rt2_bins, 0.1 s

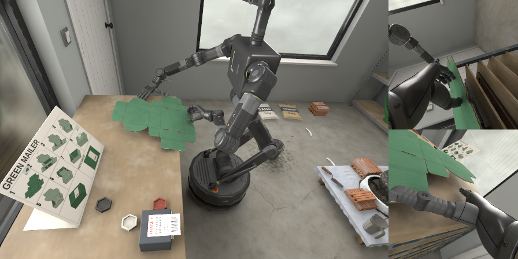R 573 -244 771, 20 29 -94, 53 77 35, 96, tips 121 -2 37, 26 143 98, 4 153 102, -18 144 98, -39 125 83. L 303 -30 799, 90 -9 -43, 8 100 -5, 52, tips 14 -13 125, 20 -80 126, 4 -81 125, -12 -81 122, -27 -83 109. Base. Camera 448 1030 1624, -13 -74 -66, -99 10 9

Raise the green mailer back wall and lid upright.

0 130 138 128 127 129 133 0 128 128 128 128 129 128 128 128 128 128 128 128 129 127 128 128 128 128 128 128 128 116 128 128 128 128 128 128 128 128 128 128 128 128 128 128 128 128 128 128
